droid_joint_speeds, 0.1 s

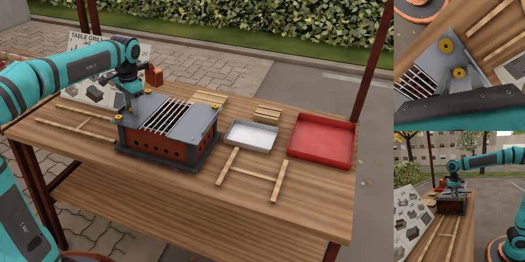R joints -14 -10 109 0 81 23, 540 123 148, 0 0 -100, 15 99 0, 38. Base. Camera -106 -711 796, 62 52 -59, 64 -77 0

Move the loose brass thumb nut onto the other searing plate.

[0.01, -0.01, -0.04, 0.00, 0.05, -0.01, 0.66, 0.000, 0.000, 0.00]
